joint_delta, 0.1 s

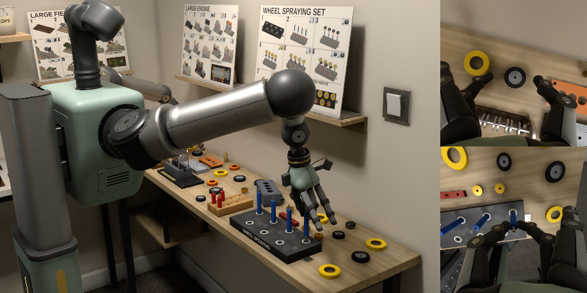R joints 122 51 -128 116 -69 5 -113, 504 -304 111, 12 -4 -99, -13 -99 3, 9, tips 0 -14 144, 23 87 141, 0 12 146, -23 87 141. L joints 98 55 -131 54 -33 14 -160, 708 612 45, 51 7 -86, 12 -99 -1, 71, tips 0 45 145, 23 -102 129, 0 -44 147, -23 -102 129. Torso joints 682. Base. Camera -371 -1229 718, 52 80 -31, 83 -56 -5

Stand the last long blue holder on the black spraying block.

R497500500499502497500491t500509497i500500500m500487494r500500500 L500500500500500500500501t500501500i500501501m500500500r500501501 B500500500
